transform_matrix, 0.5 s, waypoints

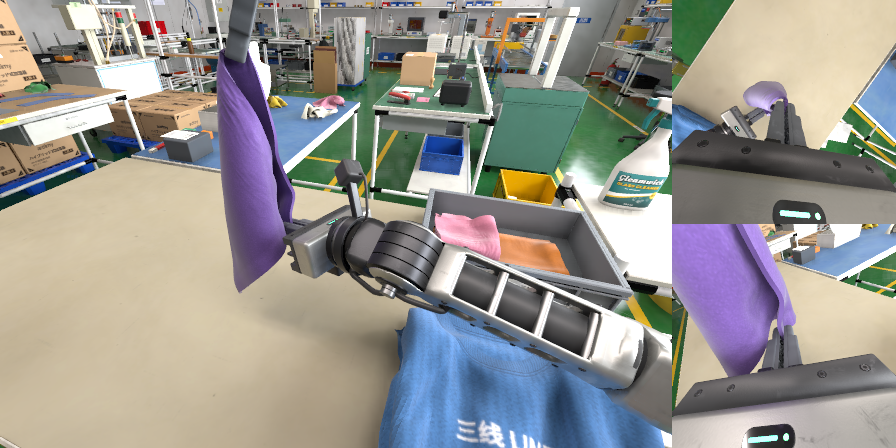R 456 227 180, 41 86 -30, 90 -43 0, 3. L 441 258 417, -3 40 -91, 90 41 15, 3. Base. Head 20 34. Camera 123 30 447, 77 28 -57, 34 -94 0
right matrix: 0.130 0.903 0.410 0.456 0.271 -0.430 0.861 0.227 0.954 -0.001 -0.301 0.180; gripper: 0.003
left matrix: -0.439 0.898 -0.028 0.441 0.817 0.412 0.403 0.258 0.373 0.153 -0.915 0.417; gripper: 0.003
base: 0.000 0.000 0.000
head: 0.351 0.601

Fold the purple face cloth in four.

right matrix: 0.201 0.906 0.373 0.429 0.453 -0.424 0.784 0.185 0.869 0.011 -0.495 0.200; gripper: 0.000
left matrix: -0.376 0.927 -0.015 0.433 0.900 0.368 0.234 0.263 0.222 0.075 -0.972 0.427; gripper: 0.000
